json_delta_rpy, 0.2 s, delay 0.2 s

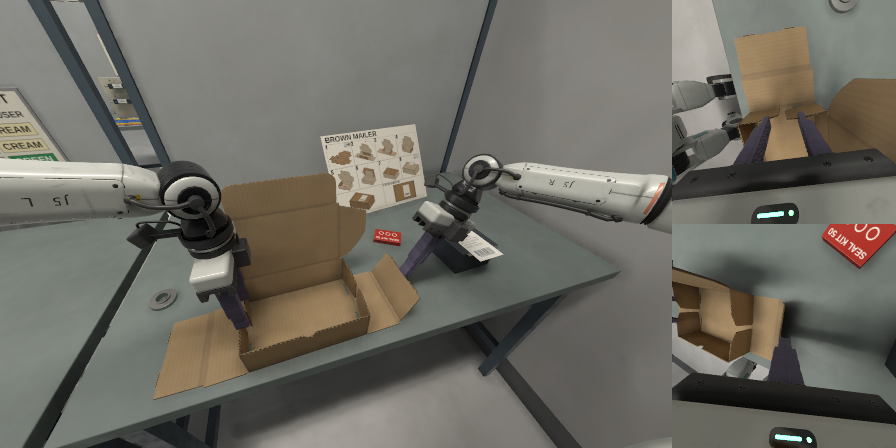R 457 -293 872, 0 45 -89, 3 -89 -45, 0. L 450 78 885, 1 -1 -100, 100 1 1, 50. Base. Camera 152 -26 1275, 77 -23 -59, -28 -96 0

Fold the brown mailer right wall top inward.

{"right": {"position": {"x": -0.4, "y": -21.6, "z": -18.2}, "rotation": {"roll": -4.3, "pitch": -6.9, "yaw": -2.4}, "grip": 0.01}, "left": {"grip": 0.40}}
